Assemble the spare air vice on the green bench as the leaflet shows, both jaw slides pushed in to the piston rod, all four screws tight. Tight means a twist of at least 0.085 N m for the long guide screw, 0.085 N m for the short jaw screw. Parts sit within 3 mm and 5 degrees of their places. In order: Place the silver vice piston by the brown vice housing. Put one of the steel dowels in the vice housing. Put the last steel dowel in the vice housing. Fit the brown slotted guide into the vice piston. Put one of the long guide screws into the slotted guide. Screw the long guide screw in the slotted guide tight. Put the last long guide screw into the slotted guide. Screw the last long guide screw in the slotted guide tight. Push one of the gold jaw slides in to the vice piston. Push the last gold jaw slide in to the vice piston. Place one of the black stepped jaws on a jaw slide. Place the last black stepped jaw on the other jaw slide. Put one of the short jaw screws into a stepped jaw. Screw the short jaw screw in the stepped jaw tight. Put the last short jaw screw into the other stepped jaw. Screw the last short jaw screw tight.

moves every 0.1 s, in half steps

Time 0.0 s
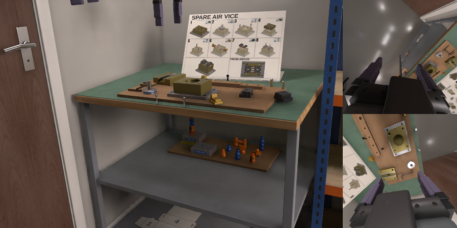C520 R497532559499600500438500421094e560436534 L449510464504600503513496599094e473479379

hold
L500506485501502502500
L498514461503506503500
L498524434504510507500
L496530413505514509500
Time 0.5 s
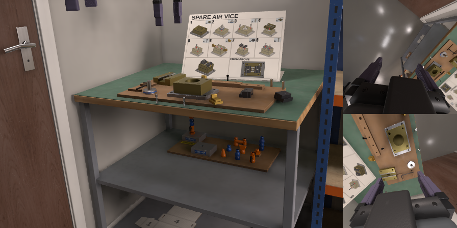C520 R497532559499600500438500421094e560436534 L448514453500600505519495598094e474482370

L494534401506516511500
L495536399506516513500
L498536400506514511500
L496534401506514511500
L495534399504516513500
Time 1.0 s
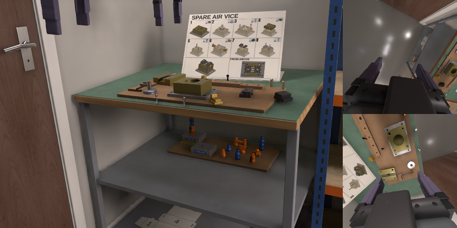C520 R497532559499600500438500421094e560436534 L447523428492599511532492594094e482483339

L495536399504516513500
L496536401504516511500
L496536401504514511500
L496534401504514513500
L496534401502514514500
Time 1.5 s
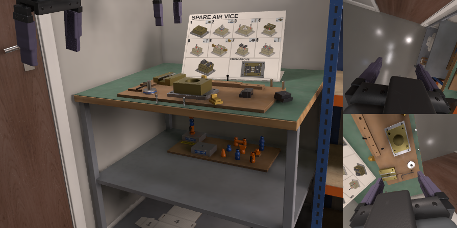C520 R497532559499600500438500421094e560436534 L446533398482597518548493587094e503473315

L493534399502514514500e601446468
L493534399502514514500
L495534399502514514500
L495534399502514514500
L496528413502512512500
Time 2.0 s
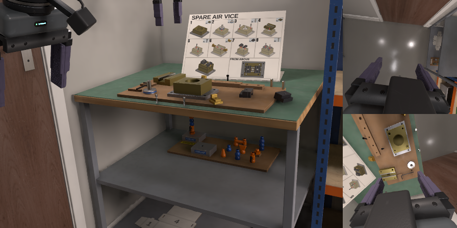C520 R497532559499600500438500421094e560436534 L444543370472593523560498580094e521458304

L497520436501510508500
L497512465502506506500
L500506485
hold
hold
hold
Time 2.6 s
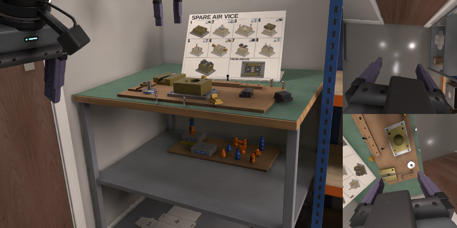C520 R497532559499600500438500421094e560436534 L444545364470592525563500578094e521453298

R499500498
R495504491498502501500
R490512480499506503500
R481520466497510505500
R475526453494512508500e503526484
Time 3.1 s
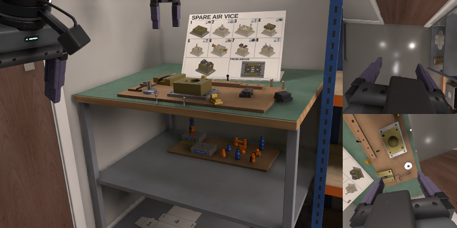C520 R494535554497600498434496425094e560437533 L444545364470592525563500578094e521453298

R469530441493516511500e504536480
R468536426491522511500e507538477
R463538415489528512500e510544472
R462536405485534513500e512548465
R465534396483538514500e518550459
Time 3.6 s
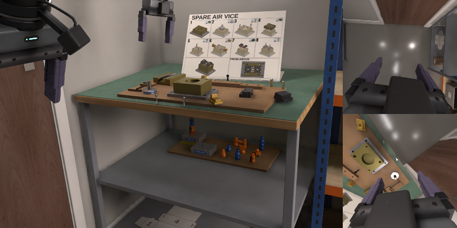C520 R485544534486599491420483442094e562449526 L444545364470592525563500578094e521453298

R468530393481544512500e524550450
R472526391479550513500e531552444
R477520394476554512500e537550438
R485514400472560511500e543548430
R491506411471566509500e549542424
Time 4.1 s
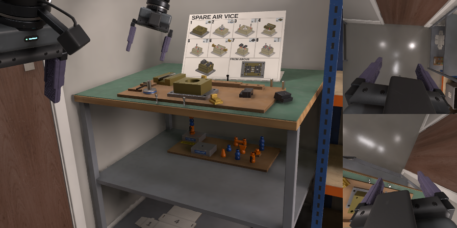C520 R477551503466592481406465499094e571463510 L444545364470592525563500578094e521453298

R501502422470570505500e552534420
R509498434470574503500e557526415
R520494450471576501500e560518412
R533494464472576498500e562510411
R542494480473576496500e560500412
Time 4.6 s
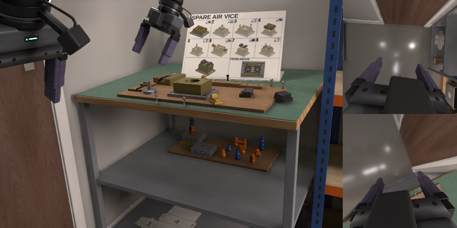C520 R483550488453587486432474569094e586469486 L444545364470592525563500578094e521453298

R552494492475576495500e558490412
R561492502477574495500e557482415
R569494507479572494500
R573494513483568493500
R574492516487562492500
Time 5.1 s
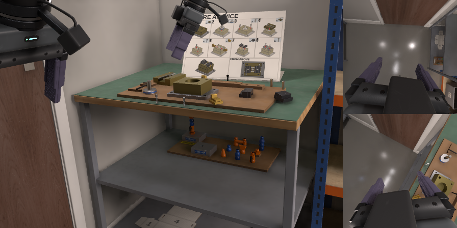C520 R499548489453588500486492599094e601464464 L444545364470592525563499578094e521453298

R572492517489556493500
R571492518491550492500
R564492516494542494500
R552492513496534495500
R541494510496526495500e516480478
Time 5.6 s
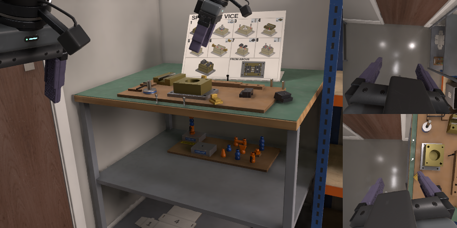C520 R518545494462592513532500595094e609456449 L444545364470592525563500578094e521453298

R527496506499516496500
R514498506499508498500
R504500501
R500500500
hold
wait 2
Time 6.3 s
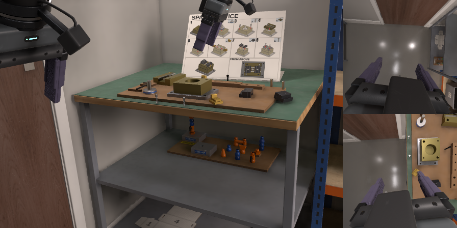C520 R521545495464592514537500593094e610454448 L444545364470592525563500578094e521453298

B502500496
B505501489
B509502482
B512502475
B515502469
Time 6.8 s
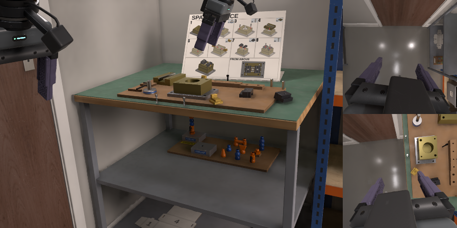C520 R523545496465592516543500590094e609454445 L438545371471592527568500573094e513453300

B517502463
B520502457
B523503451
B526503446
B528503441
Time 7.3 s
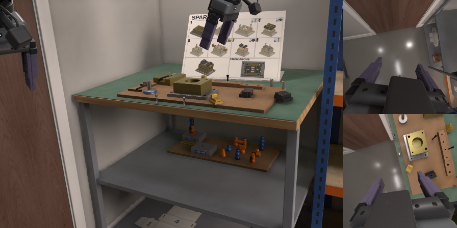C520 R529545500468592522559500581094e605454435 L422545392477592531580500560094e485453308

B530504436
B532504432
B535504428
B536503425
B537503422
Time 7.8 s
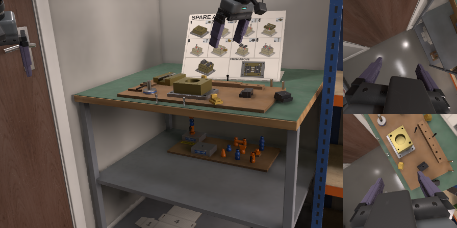C520 R539545504476592530578500562094e595454421 L408545429486592537593500536094e446453330

B538503420
B539504418
B539504417
B539504417
B539504417
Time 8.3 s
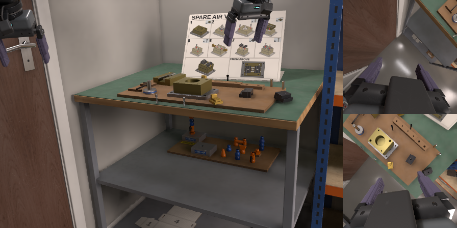C520 R552545505486592536594500535094e579454408 L404545474498592539600500505094e410453369

B540504417
B540503418
B538503420
B536503422
B535504425
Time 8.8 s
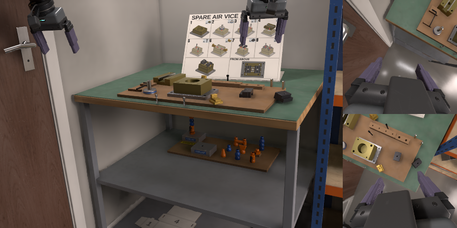C520 R564545501498592539600500504094e561454401 L414545518510592538597500474094e387453416

B534504428
B533504432
B531503436
B528503441
B525503445
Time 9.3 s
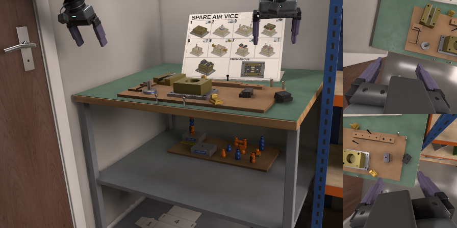C520 R573545497507592538598500482094e544454400 L429545547519592534588500453094e380453458

B523503451
B521503457
B518502463
B515502468
B511502475
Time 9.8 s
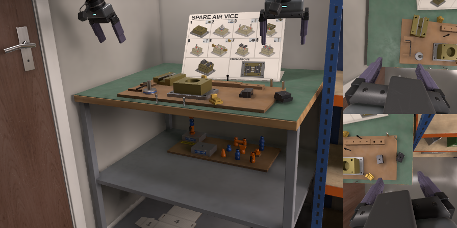C520 R578545493513592537594500465094e534454402 L445545566524592531579500439094e381453485

B508502482
L499500498 B505501488
hold
hold
hold
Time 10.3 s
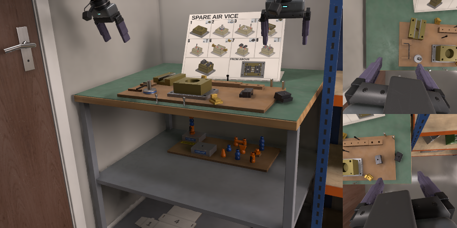C520 R578545491514592536593500463094e531454402 L448545569525592530577500437094e382453491

hold
hold
R500504500 L500504500
R500516500e500516500 L500516500e500516500
R500530500e500532500 L500530500e500532500
R500536500e499540498 L500536500e499540498
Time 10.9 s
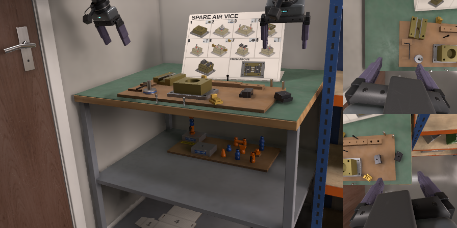C520 R578549492514592536593500463094e531458402 L448549569525592530577500437094e382456491

R500530500e499532498 L500530500e500532500
R500516500e500516500 L500516500e500516500
Le500504500
hold
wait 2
E511501
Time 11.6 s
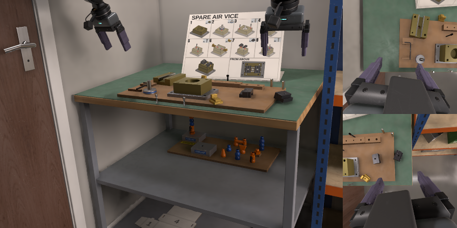C520 R578553492514592536593500463094e531462402 L448552569525592530577500437094e382461491

E534502
E565503
E597504
E623505
E642506
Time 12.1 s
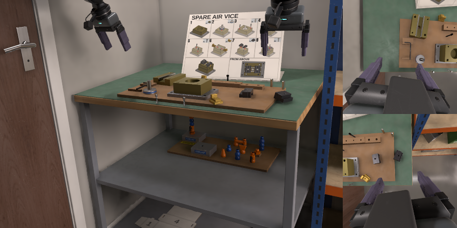C520 R578553492514592536593500463094e531462402 L448553569525592530577500437094e382461491

E652507
E651507
E640507
E619506
E590504
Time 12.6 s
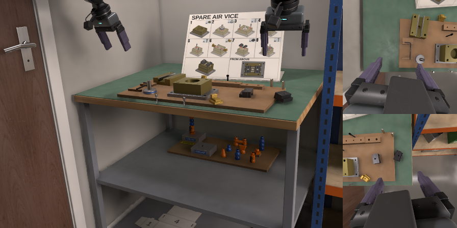C520 R578553492514592536593500463094e531462402 L448553569525592530577500437094e382461491

E556502
hold
hold
hold
hold
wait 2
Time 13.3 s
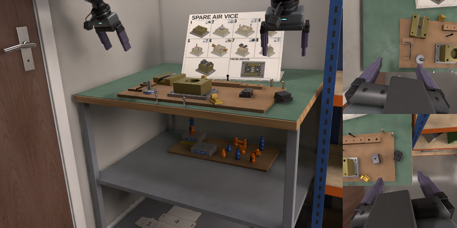C520 R578553492514592536593500463094e531462402 L448553569525592530577500437094e382461491

L516510491500504500460
L534522483500510500460
L553534476498516501460
L564542472499520503500
L570546466499522503500
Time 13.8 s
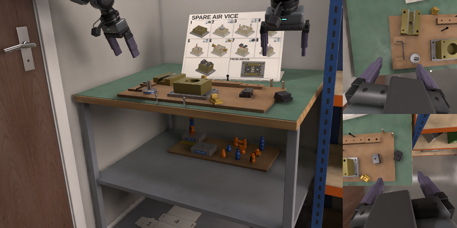C520 R578553492514592536593500463094e531462402 L458559564527592527570500429087e387466493

L571548463498522501460
L569548467500520500460
L562546471500518500500
L543540479500514500500
L523532489500508500500
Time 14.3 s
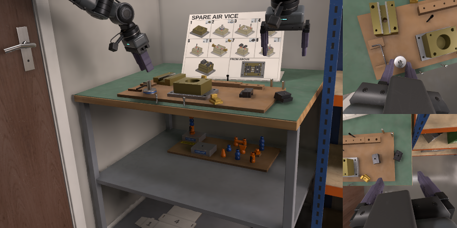C520 R578553491514592536593500463094e531462402 L475572556531593521556500417032e396475497

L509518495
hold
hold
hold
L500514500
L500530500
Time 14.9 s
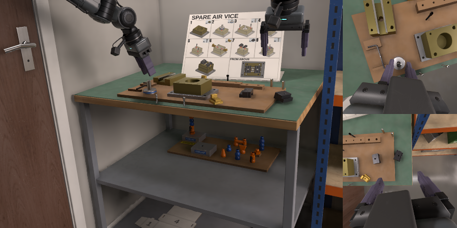C520 R578553492514592536593500463094e531462402 L476576555531593521555500416032e397476498

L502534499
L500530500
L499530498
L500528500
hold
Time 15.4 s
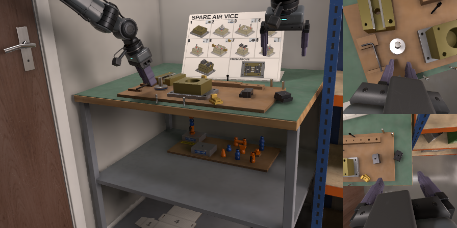C520 R578553492514592536593500463094e531462402 L476584555531593521555500416032e401479501

L500504500
hold
hold
L500480500
L502460503
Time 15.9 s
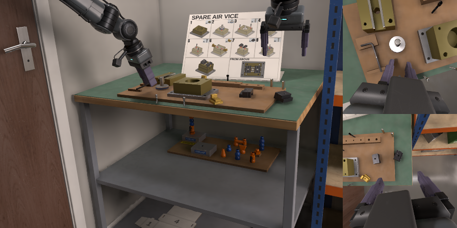C520 R578553492514592536593500463094e531462402 L477583555531593521555500416032e400479500

L513448514500498500500
L526444529502496499500
L541460543502494499500
L546482552501492497500
L539502542501494497500
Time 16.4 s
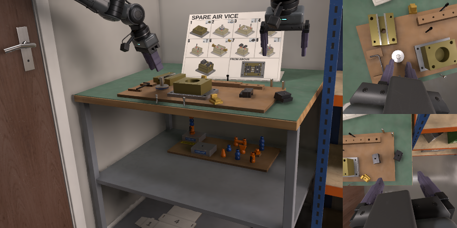C520 R578553492514592536593500463094e531462402 L484572563532592523559500419032e403480502

L521514525
L510512508
hold
L500500500
hold
L498502501
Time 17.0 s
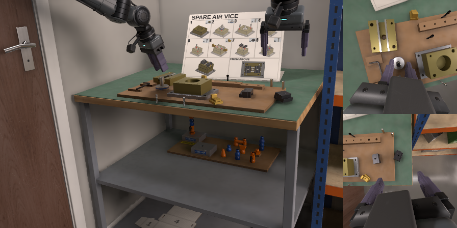C520 R578553492514592536593500463094e531462402 L487574567532592523559500420032e407483504

L501514502502498499500
L502528503
L501534502
L500532500
L500530500
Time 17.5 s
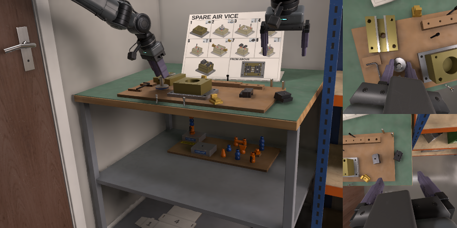C520 R578553492514592536593500463094e531462402 L488581567532592524560500420032e409484506

L500528500
L500516500
hold
hold
L500500500500500500467
hold
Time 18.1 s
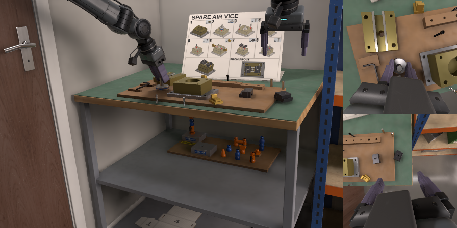C520 R578553492514592536593500463094e531462402 L488585567532592524560500420032e411485507

hold
hold
hold
hold
L500496500
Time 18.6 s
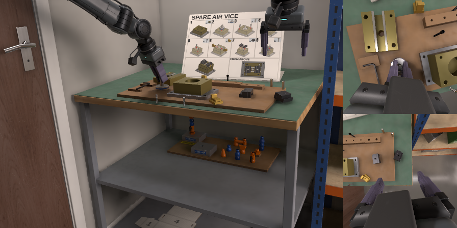C520 R578553492514592536593500463094e531462402 L488585567532592524560500420014e411485507

L500478500
L500458500
L502440496500502500500
L512434488500506500500
L530448473499514503500
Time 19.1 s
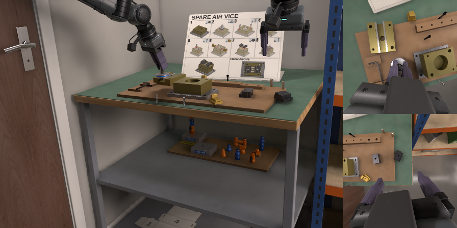C520 R578553492514592536593500463094e531462402 L489571565532592523557500418015e406482504

L547466458499524503500
L560482449500528500500
L561492446500530500500
L560498444500530500500
L561498446499530498500
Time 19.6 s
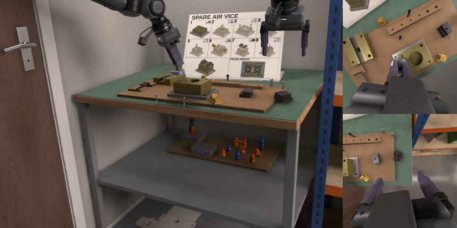C520 R578553492514592536593500463094e531462402 L505568551536592514533501406015e409484507

L559500447499528498500
L552504451499526498500
L539510463499520498500
L522516478500512500500
L511510491502506499500
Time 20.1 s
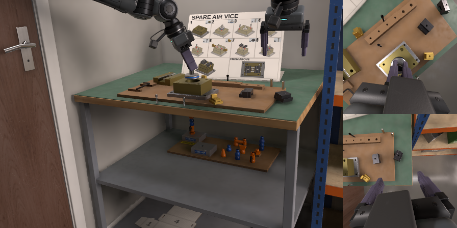C520 R578553492514592536593500463094e531462402 L516570541539592507516500401015e415487510

hold
L499500498
hold
hold
hold
L500502500
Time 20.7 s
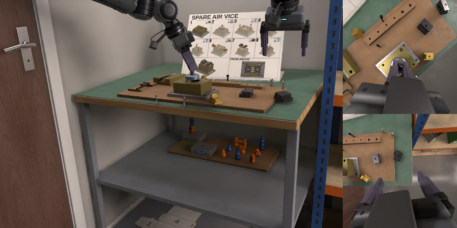C520 R578553492514592536593500463094e531462402 L516571541540592507515501401015e415487510

L500506500
L500508500
L500510500498500501500
L500510500
L501508502
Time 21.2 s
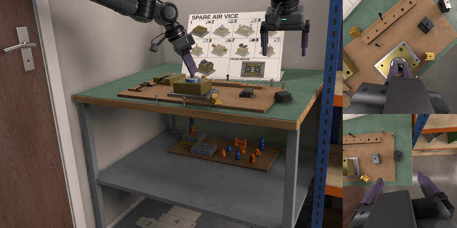C520 R578553492514592536593500463094e531462402 L516573541539592506515500401015e416487510

L498508501
L500510500
L500510500
L501508502
L498508501
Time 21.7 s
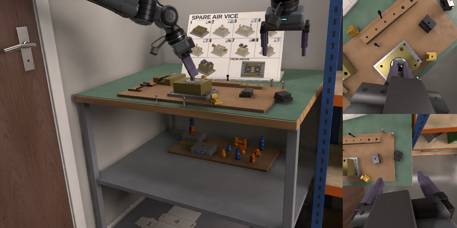C520 R578553492514592536593500463094e531462402 L516576541539592506515500401015e417488510

L500510500
L500510500
L500508500
L500506500
L500504500
